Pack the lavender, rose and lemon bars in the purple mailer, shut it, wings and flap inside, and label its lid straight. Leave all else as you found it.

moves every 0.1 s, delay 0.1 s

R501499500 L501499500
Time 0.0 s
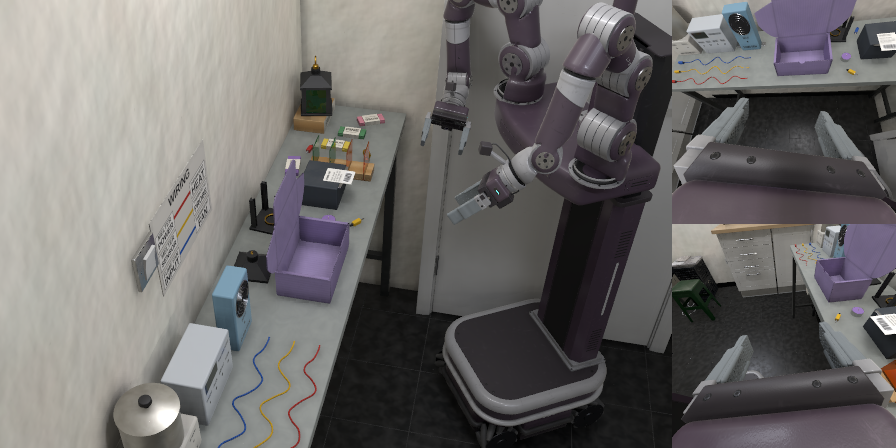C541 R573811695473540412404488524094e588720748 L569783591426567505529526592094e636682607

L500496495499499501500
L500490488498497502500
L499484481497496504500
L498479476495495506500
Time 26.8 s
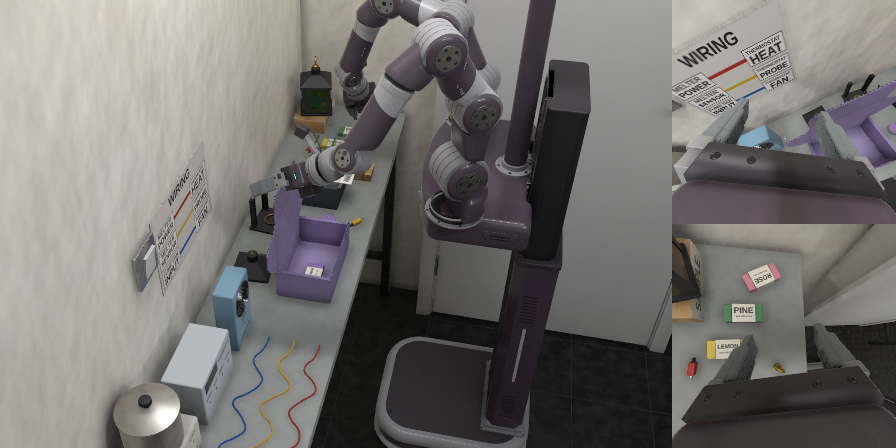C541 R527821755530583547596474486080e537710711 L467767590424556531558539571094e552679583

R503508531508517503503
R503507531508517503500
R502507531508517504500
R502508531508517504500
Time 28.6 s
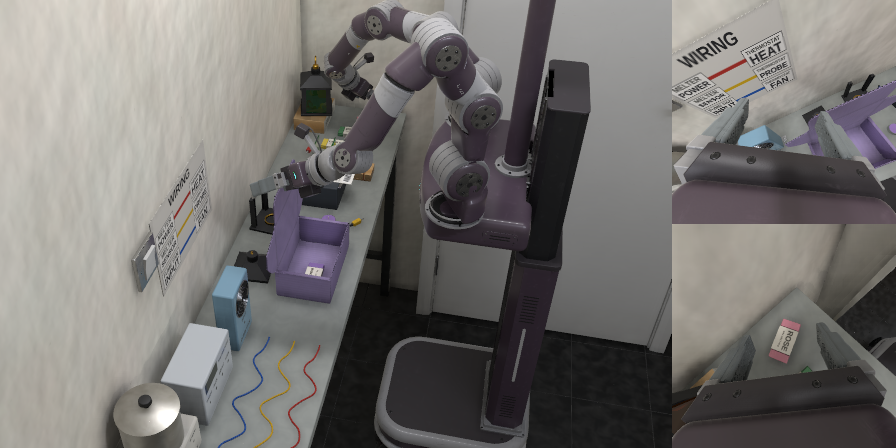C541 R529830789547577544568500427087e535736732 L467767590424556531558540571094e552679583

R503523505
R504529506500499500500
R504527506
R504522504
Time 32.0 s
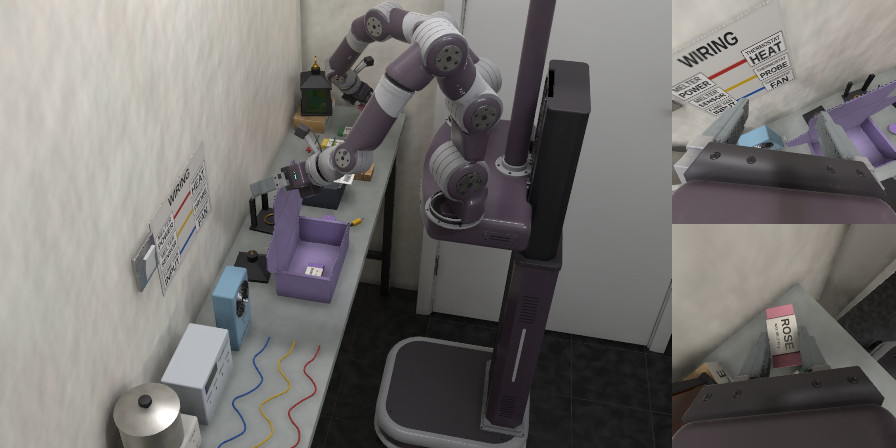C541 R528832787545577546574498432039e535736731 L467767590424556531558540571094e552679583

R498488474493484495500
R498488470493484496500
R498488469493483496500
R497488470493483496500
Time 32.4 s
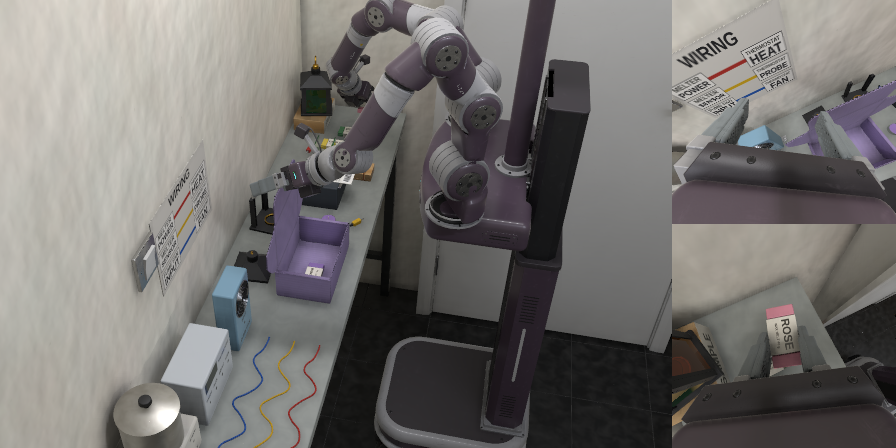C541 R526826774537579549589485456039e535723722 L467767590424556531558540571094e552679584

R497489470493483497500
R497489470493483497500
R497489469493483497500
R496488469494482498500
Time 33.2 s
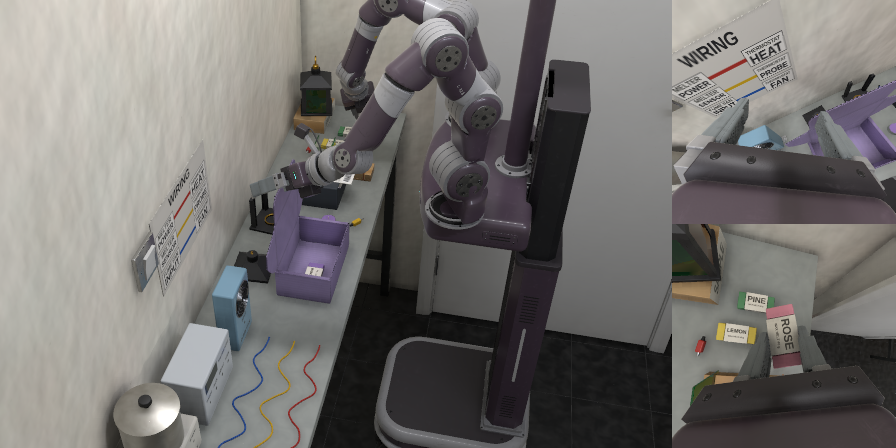C541 R523817749518585549596475508039e539707707 L467767590424556531558540571094e552679583

R497489470494483498500
R497490470494482498500
R497490470494482499500
R496489470495482500500
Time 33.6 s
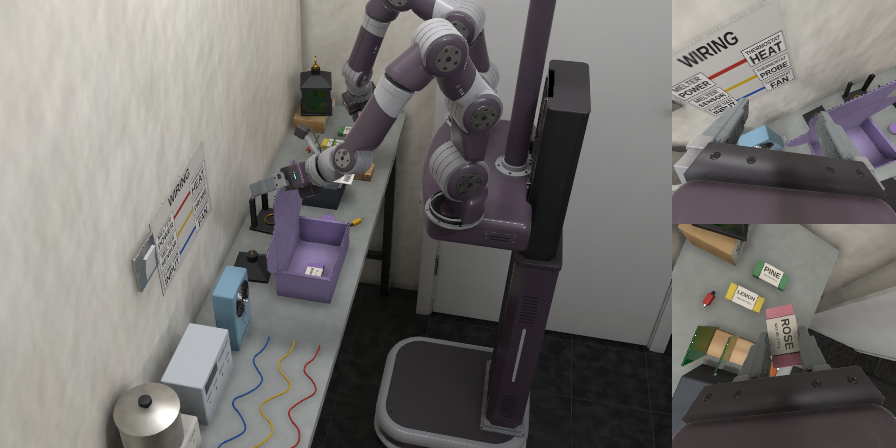C541 R521813735508589545589474536039e543700699 L467767590424556531558540571094e552679583

R496489470495482501500
R496489470495482501500
R496489469495481501500
R496490469495481500500
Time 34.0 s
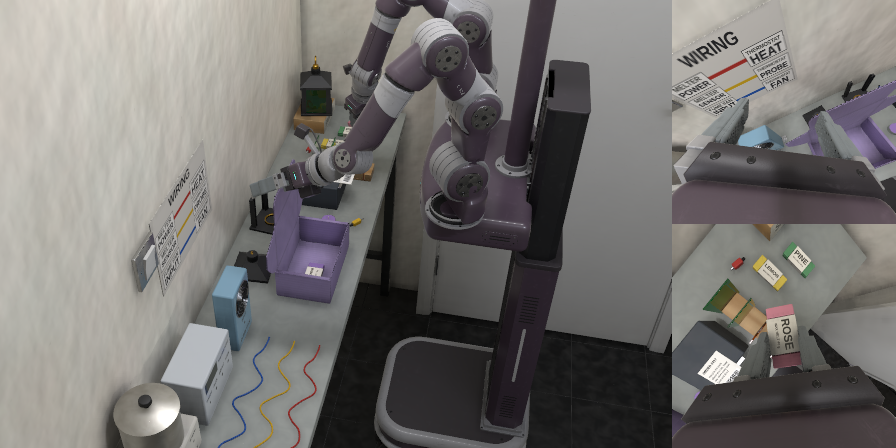C541 R519808722495592540576478561039e549693692 L467767590424556531558540571094e552679583

R496491470495482500500
R496492470495482500500
R495493469495481500500
R495494469495481501500
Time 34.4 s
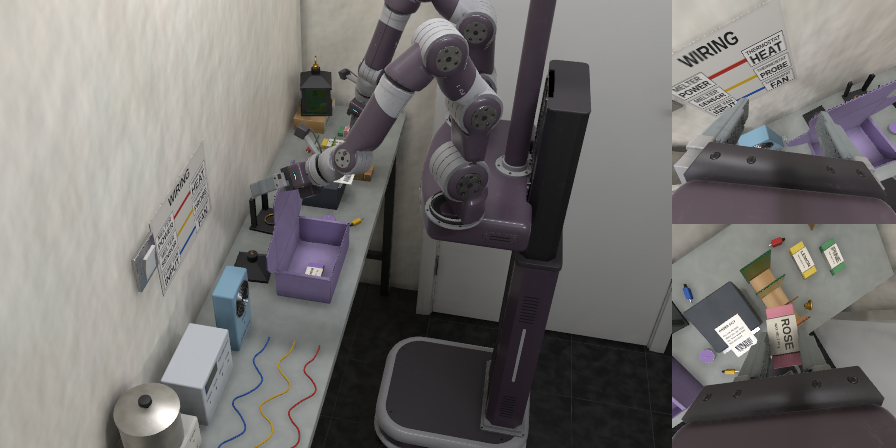C541 R517804708485594531556482581039e554688686 L467767590424556531558540571094e552679583

R495496469495481502500
R494497469495481502500
R493498470495482501500
R493499469495482501500
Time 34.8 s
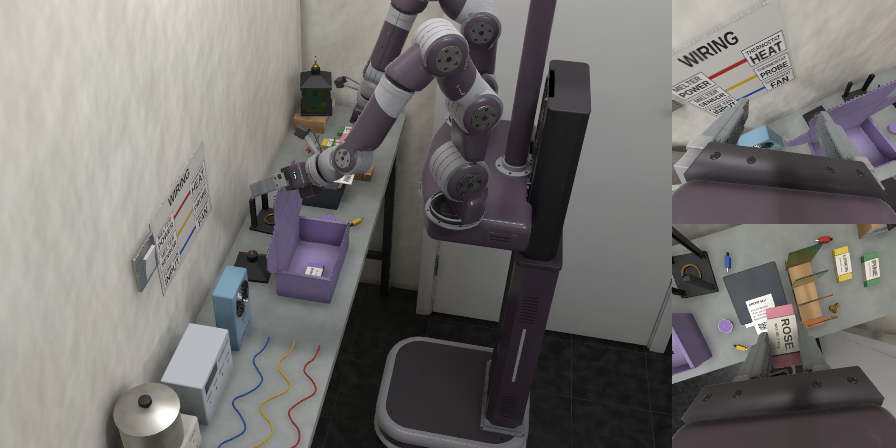C541 R514803695476595519530489595039e558686683 L467767590424556531558540571094e552679583

R493500469495481501500
R492501468495481501500
R492502468495482501500
R492504467495481501500
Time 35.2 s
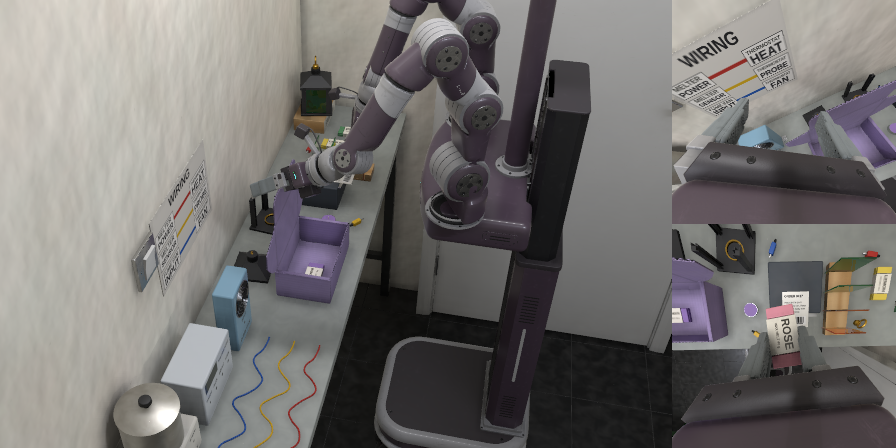C541 R511803680471596506503495600039e557685679 L467767590424556531558540571094e552679583

R491505467495481501500
R491505467495482503500
R491504467495482504500
R492504466495481504500
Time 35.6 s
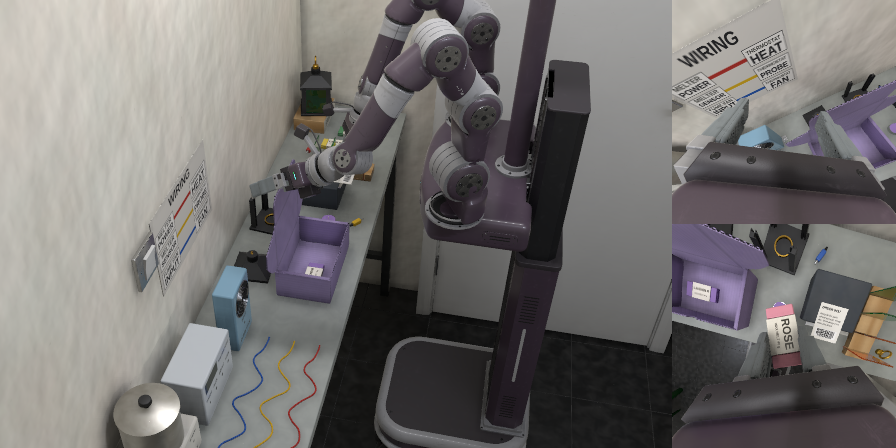C541 R507806666469595492475501597039e554688676 L467767590424556531558539571094e552679583

R491504466495481503500
R491504465494482503500
R491505464494482502500
R491505465495481502500
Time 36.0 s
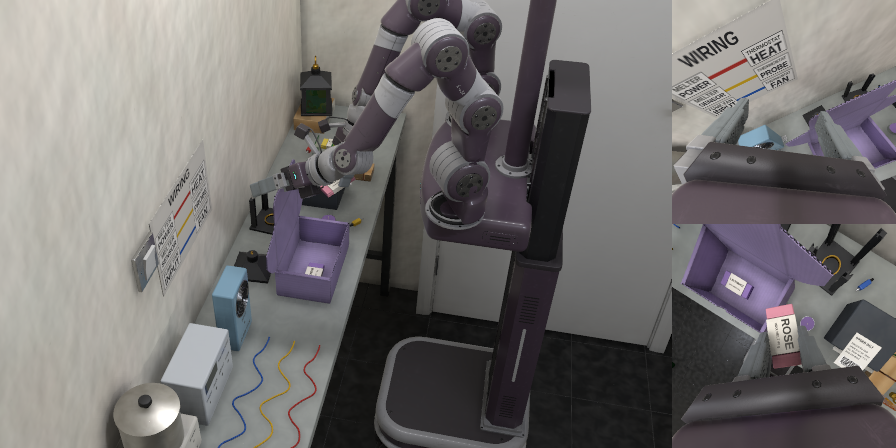C541 R503809649471592475446506584039e550694671 L467767590424556531558540571094e552679583

R491504465495481503500
R492504465494482504500
R492504465494483505500
R491504466494483506500
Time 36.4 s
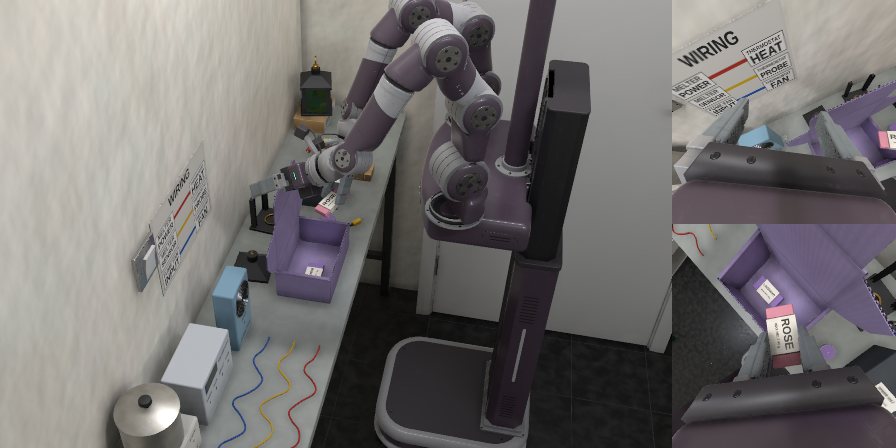C541 R499811635475589462427508568039e546698667 L467767590424556531558539571094e552679583

R491504465494482506500
R491504465494483506500
R491504465493483507500
R492504466493483508500
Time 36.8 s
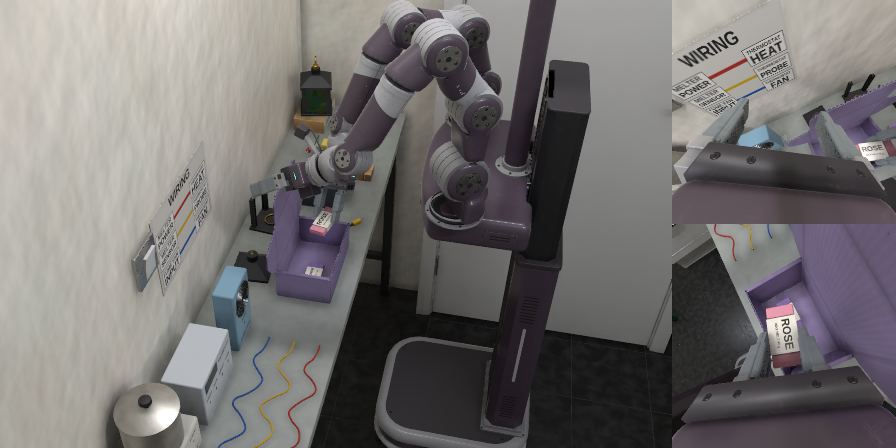C541 R495814617480583447410505543039e540708661 L467767590424556531558539571094e552679583

R493503468494484507500
R494502473495487505500
R495502479496490504500
R498500489
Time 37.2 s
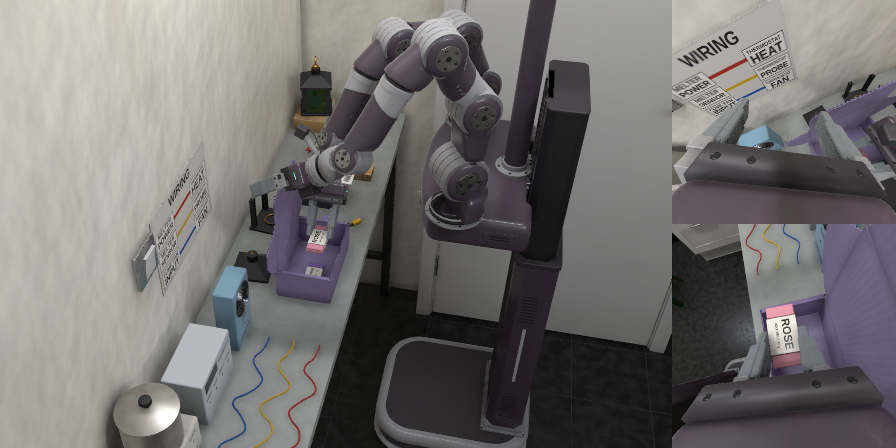C541 R492816606485578439403501525039e537713658 L467767590424556531558539571094e552679583

hold
hold
hold
hold
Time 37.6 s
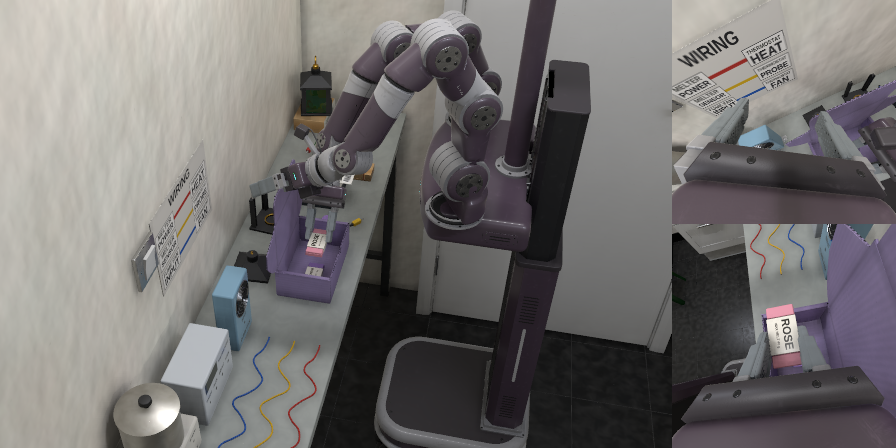C541 R492816604485577438403500523039e536715657 L467767590424556531558539571094e552679583

R500499501500499500500
R500499502
hold
hold
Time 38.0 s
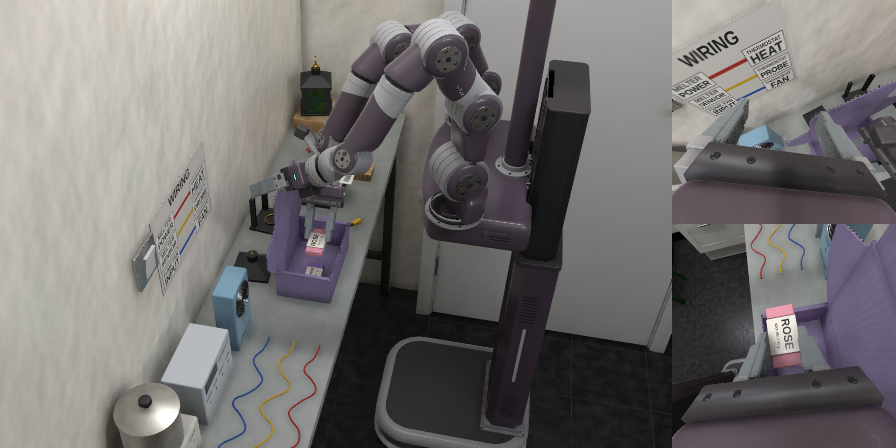C541 R491816604486577438402500522039e536715657 L467767590424556531558539571094e552679583

hold
R498508506
R495518512
R494527513499501501500
R494532511
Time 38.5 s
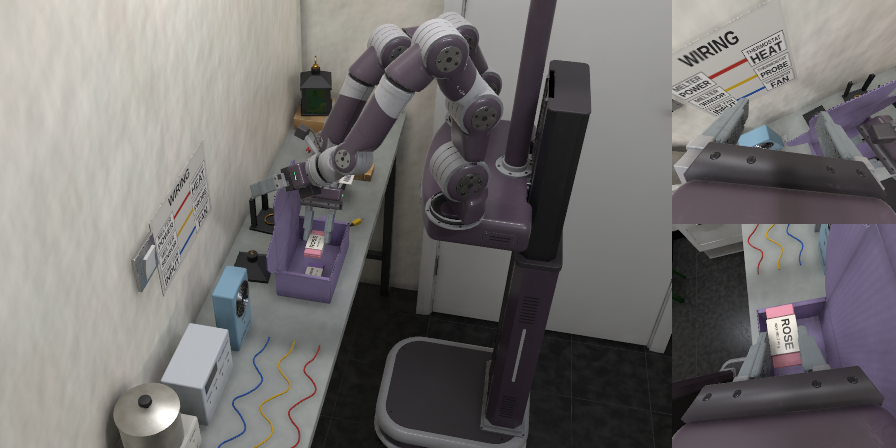C541 R489821607486577437402500522039e532721658 L467767590424556531558539571094e552679583

R498535507
R501535503
R501529501
R501522501
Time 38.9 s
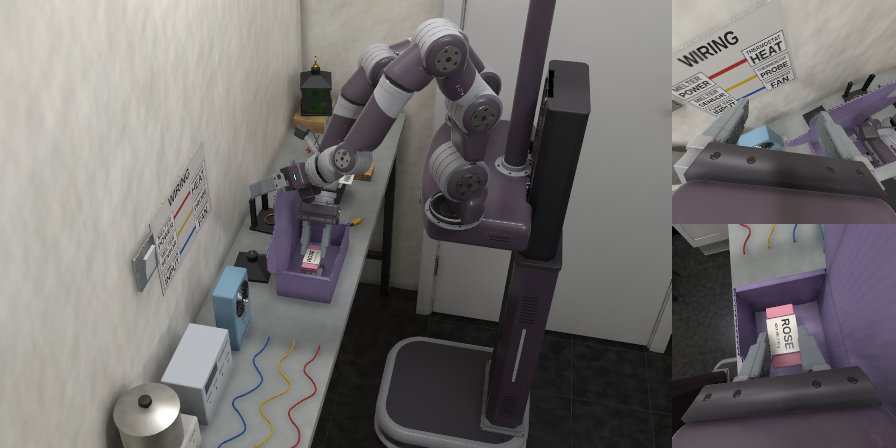C541 R488837609485576437403500522039e528734658 L467767590424556531558539571094e552679583

R501517501
R501512501500500500517
R501505501
hold
